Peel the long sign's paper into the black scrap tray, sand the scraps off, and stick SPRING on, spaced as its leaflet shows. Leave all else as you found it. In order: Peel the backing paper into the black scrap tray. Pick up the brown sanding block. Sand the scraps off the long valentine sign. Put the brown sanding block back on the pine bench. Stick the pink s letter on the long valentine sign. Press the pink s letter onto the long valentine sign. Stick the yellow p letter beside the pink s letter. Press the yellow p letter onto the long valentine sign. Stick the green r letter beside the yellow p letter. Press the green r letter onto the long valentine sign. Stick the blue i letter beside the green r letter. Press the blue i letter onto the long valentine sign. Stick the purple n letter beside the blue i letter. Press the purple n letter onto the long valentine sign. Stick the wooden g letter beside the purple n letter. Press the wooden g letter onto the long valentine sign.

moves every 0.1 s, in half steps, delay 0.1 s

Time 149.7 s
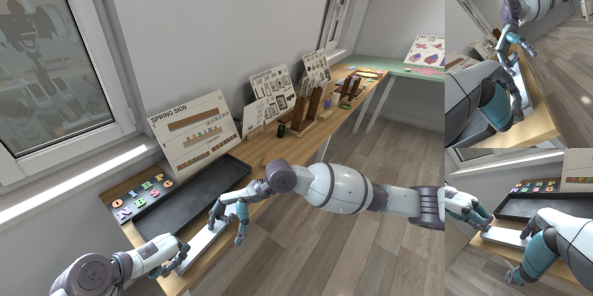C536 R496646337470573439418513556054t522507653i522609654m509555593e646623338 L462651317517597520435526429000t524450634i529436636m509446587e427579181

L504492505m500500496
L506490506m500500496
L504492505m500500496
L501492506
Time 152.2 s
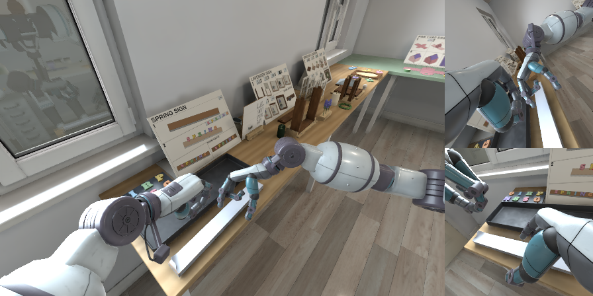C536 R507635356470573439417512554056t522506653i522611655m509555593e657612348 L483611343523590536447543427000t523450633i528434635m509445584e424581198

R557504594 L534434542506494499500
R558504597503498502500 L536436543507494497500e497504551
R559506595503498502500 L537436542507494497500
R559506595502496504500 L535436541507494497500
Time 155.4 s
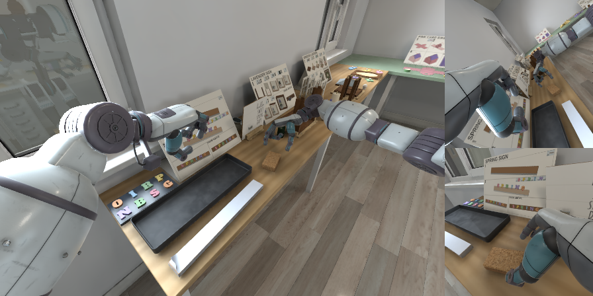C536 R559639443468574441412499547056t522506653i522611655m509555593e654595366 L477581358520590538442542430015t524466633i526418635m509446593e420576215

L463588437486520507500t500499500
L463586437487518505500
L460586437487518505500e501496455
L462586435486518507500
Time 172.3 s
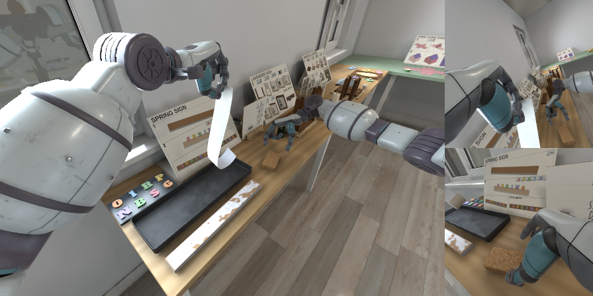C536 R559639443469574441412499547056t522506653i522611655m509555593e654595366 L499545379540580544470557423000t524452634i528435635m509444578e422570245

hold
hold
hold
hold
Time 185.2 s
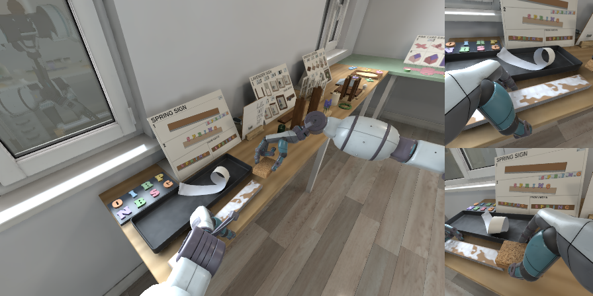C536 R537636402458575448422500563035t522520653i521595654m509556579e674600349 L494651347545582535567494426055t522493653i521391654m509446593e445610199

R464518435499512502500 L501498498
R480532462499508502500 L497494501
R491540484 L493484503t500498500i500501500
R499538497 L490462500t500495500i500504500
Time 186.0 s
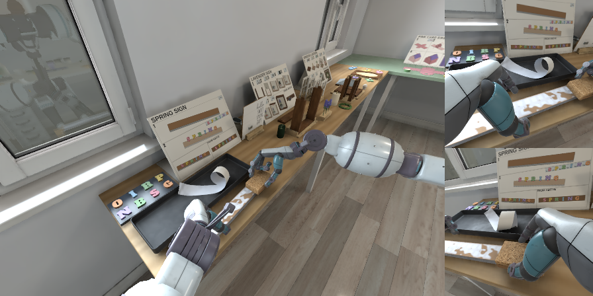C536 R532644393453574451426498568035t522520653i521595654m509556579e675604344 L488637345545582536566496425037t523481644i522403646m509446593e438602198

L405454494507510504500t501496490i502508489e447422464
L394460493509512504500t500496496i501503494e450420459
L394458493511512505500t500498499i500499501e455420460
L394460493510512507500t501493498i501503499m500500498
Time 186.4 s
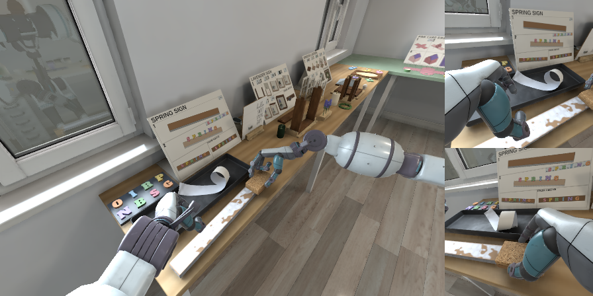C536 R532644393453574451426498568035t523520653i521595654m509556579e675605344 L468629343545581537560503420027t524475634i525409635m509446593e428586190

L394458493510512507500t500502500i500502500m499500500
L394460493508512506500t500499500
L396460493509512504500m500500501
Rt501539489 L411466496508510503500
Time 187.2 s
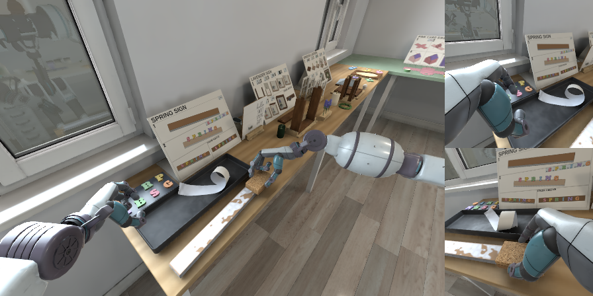C536 R532644393453574451426498568035t523520653i521595654m509556579e675605344 L437617341545581539549514414024t524473633i525411635m509446593e420566183

hold
hold
hold
L501502503
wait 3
R485514483499498497500t500539490i507460489
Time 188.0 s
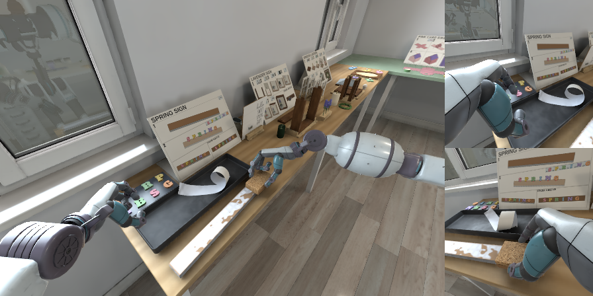C536 R532644393453574451426498568035t523520653i521595654m509556579e675605344 L437617341545581539549514414024t524473633i525411635m509446593e420566183

R457514456499496497500
R429512433
R419512424498498499500
R453510456
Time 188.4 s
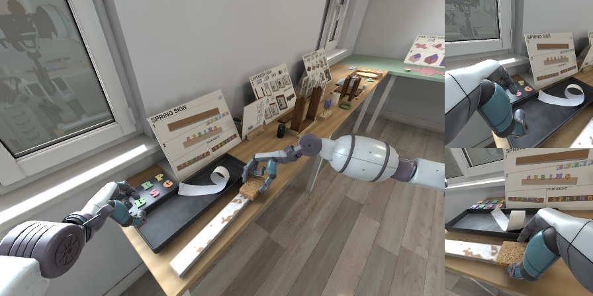C536 R521644383455574450425499566035t522520653i525595655m509556579e668609344 L437617341545581539549514414024t524473633i525411635m509446593e420566183

R512512518
R561512570 L501500503
R583512592
hold
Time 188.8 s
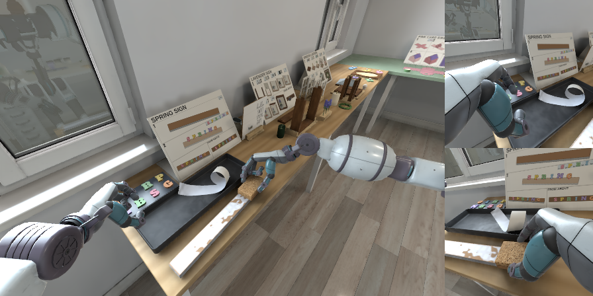C536 R528644392455574450425499566035t522520653i525595655m509556579e672606345 L437617341545581539549514414024t524473633i525411635m509446593e420566183

R490512486
R437512429
R417512405500498500500t502539490i503460489
R450512442
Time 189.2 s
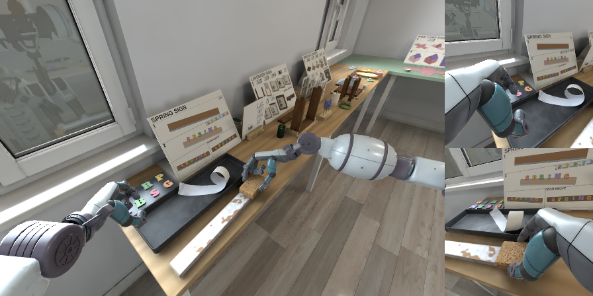C536 R521644384455574450425500566035t522520653i525595655m509556579e668609344 L437617341545581539549514414024t524473633i525411635m509446593e420566183

R512512511
R564512570
R584512593
R551512554
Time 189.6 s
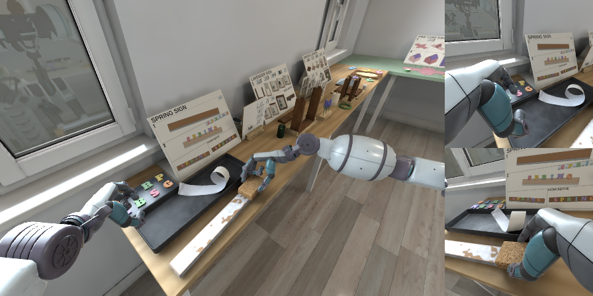C536 R528644392455574450425499566035t523520653i524595655m509556579e672605346 L437617341545581539549514414024t524473633i525411635m509446593e420566183

R488512485
R438514427
R420512405
R452512443
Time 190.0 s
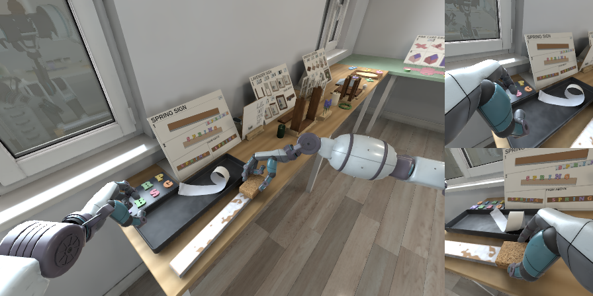C536 R521644384455574450425499566035t522520653i523595655m509556579e669609344 L437617341545581539549514414024t524473633i525411635m509446593e420566183

R512512511
R562512569
R583512592
R550512555
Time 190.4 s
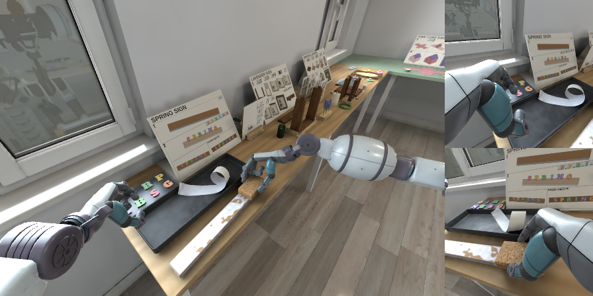C536 R528644392455574450425499566035t523520653i524595655m509556579e672605346 L437617341545581539549514414024t524473633i525411635m509446593e420566183

R489512488
R437512429
R418512404
R416512402
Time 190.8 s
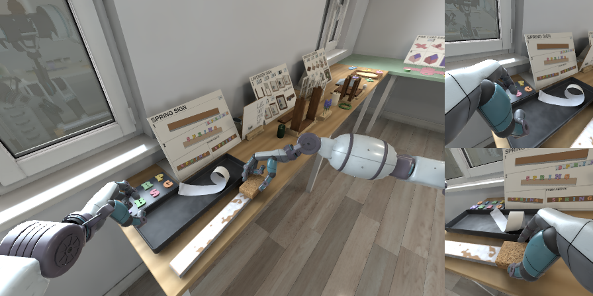C536 R521644384455574450425499566035t522520653i523595655m509556579e669608345 L437617341545581539549514414024t524473633i525411635m509446593e420566183

R418510404
R417512405
R417512405
R416512402
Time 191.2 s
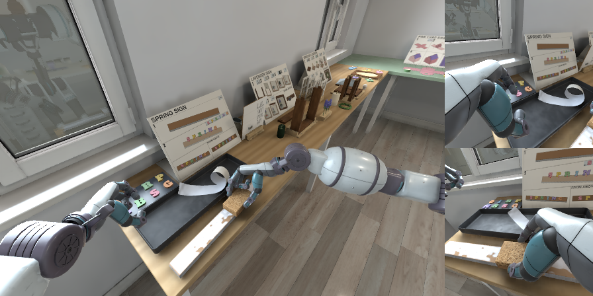C536 R505644365455574450425499566035t522520653i523595655m509556579e658618340 L437617342545581539549514414024t524473633i525411635m509446593e420566183

R416510402
R416510402
R417512405
R417512405t503539490
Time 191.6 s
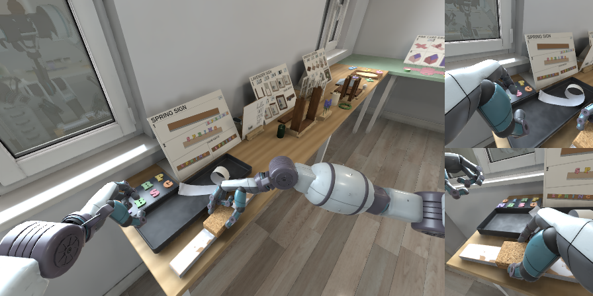C536 R488644347455574450425499566035t522520653i523595655m509556579e643628332 L437617342545581539549514414024t524473633i525411635m509446593e420566183

R418512404
R418512404
R418512404
R417512405
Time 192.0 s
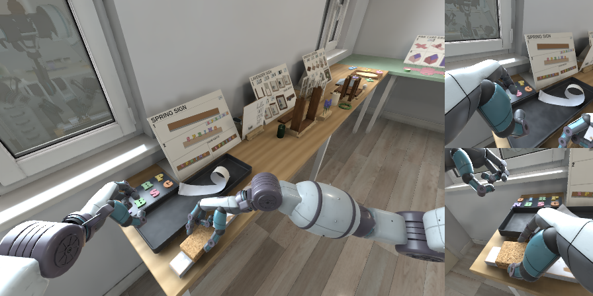C536 R472644328455574450425499566035t522520653i523595655m509556579e627636321 L437617342545581539549514414024t524473633i525411635m509446593e420566183

R417512405
R434512422
R464512457
hold
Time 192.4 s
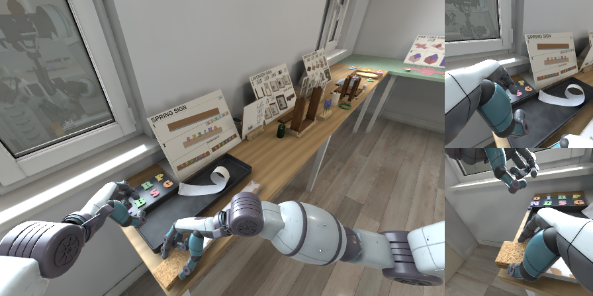C536 R460644314455574450425499566035t522520653i523595655m509556579e614640312 L437617341545581539549514414024t524473633i525411635m509446593e420566183

hold
hold
R515512517
R546512550
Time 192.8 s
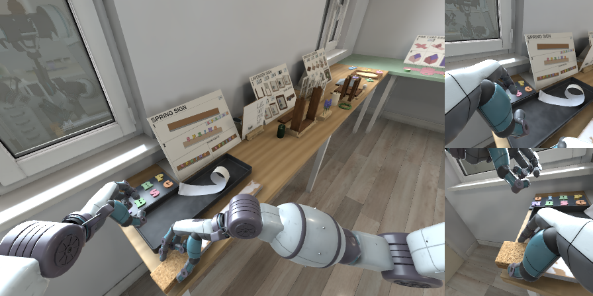C536 R460644314455574450425499566035t523520653i523595655m509556579e615640312 L437617341545581539549514414024t524473633i525411635m509446593e420566183

R571514581
R582514594
R550512555
R489512488
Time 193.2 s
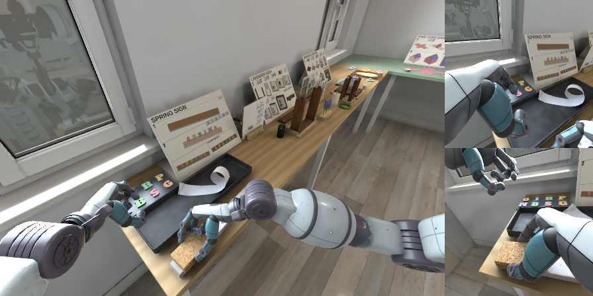C536 R473644329454574450425498566035t524520653i524595655m509556579e628636321 L437617342545581539549514414024t524473633i525411635m509446593e420566183

R437512429
R417512405
R451512440
R514512512
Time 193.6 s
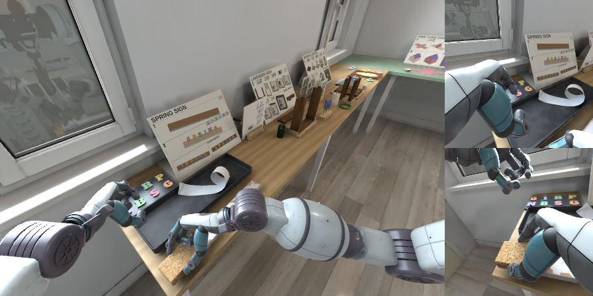C536 R461644315455574450425499566035t523520653i523595655m509556579e616640312 L437617341545581539549514414024t524473633i525411635m509446593e420566183

R563514571
R583514595
R550514558
R489512488
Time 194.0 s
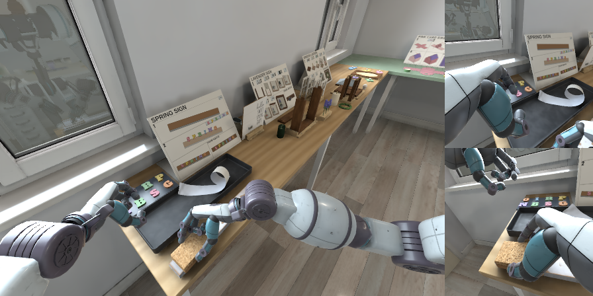C536 R473644329454574450425498566035t524520653i524595655m509556579e627637320 L438617342545581539549514414024t524473633i525411635m509446593e420566183

R437514429
R417514405
R450512442
R512514511
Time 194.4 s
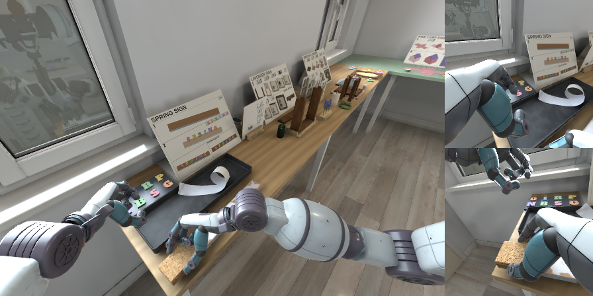C536 R461644315455574450425499566035t523520653i523595655m509556579e615640311 L437617341545581539549514414024t524473633i525411635m509446593e420566183

R564514570
R583514595
R551514556
R489514488
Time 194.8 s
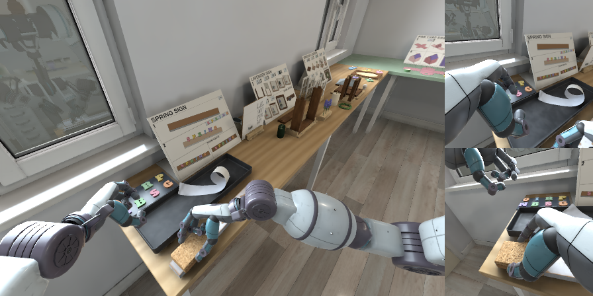C536 R473644329454574450425498566035t524520653i524595655m509556579e627637319 L438617342545581539549514414024t524473633i525411635m509446593e420566183

R437514429
R417514405
R450512442
R512514511
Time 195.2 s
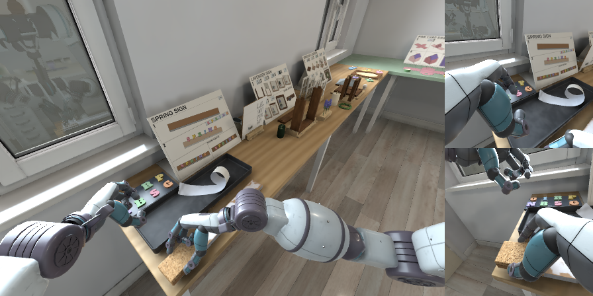C536 R461644315455574450425499566035t523520653i523595655m509556579e615641311 L437617341545581539549514414024t524473633i525411635m509446593e420566183

R564514570
R585514596
R585514596
R583514595
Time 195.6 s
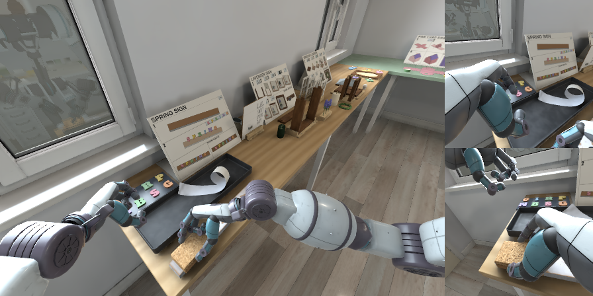C536 R475644331454574450425498566035t524520653i524595655m509556579e629637320 L437617342545581539549514414024t524473633i525411635m509446593e420566183

R582514594
R583514595
R585514596
R587514597
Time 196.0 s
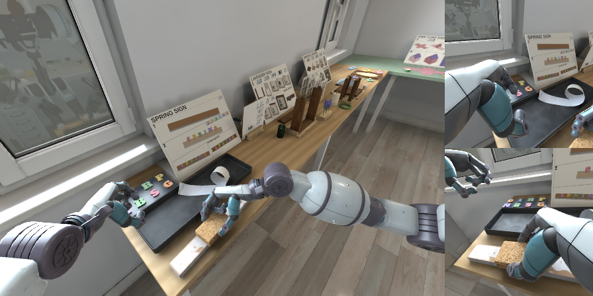C536 R491644349455574450425498566035t524520653i524595655m509556579e645629330 L437617341545581539549514414024t524473633i525411635m509446593e420566183

R585514596
R583514595
R583514595
R585514596
